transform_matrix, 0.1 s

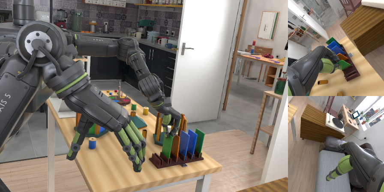R 332 -458 1102, 0 0 -100, 100 0 0, 96, tips 15 -12 123, 21 106 124, 4 106 125, -13 107 122, -28 104 102. L 540 62 920, -1 0 -100, -90 -43 1, 1, tips 15 -40 125, 24 -55 126, 6 -56 125, -10 -40 66, -21 -39 59. Base. Camera 360 -902 1356, 7 96 -29, 99 -4 10
right matrix: -0.001 1.000 -0.003 0.332 1.000 0.001 0.000 -0.458 0.000 -0.003 -1.000 1.102; gripper: 0.096; thumb: 0.015 -0.012 0.123; index: 0.021 0.106 0.124; middle: 0.004 0.106 0.125; ring: -0.013 0.107 0.122; little: -0.028 0.104 0.102
left matrix: 0.426 -0.905 -0.010 0.540 -0.905 -0.426 0.005 0.062 -0.009 0.007 -1.000 0.920; gripper: 0.001; thumb: 0.015 -0.040 0.125; index: 0.024 -0.055 0.126; middle: 0.006 -0.056 0.125; ring: -0.010 -0.040 0.066; little: -0.021 -0.039 0.059
base: 0.000 0.000 0.000

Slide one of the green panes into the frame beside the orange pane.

right matrix: -0.001 1.000 -0.003 0.331 1.000 0.001 0.000 -0.458 0.000 -0.003 -1.000 1.102
left matrix: 0.426 -0.905 -0.009 0.541 -0.905 -0.426 0.004 0.063 -0.008 0.006 -1.000 0.948; gripper: 0.000; thumb: 0.017 -0.058 0.118; index: 0.022 -0.047 0.122; middle: 0.006 -0.048 0.121; ring: -0.010 -0.040 0.063; little: -0.021 -0.039 0.057
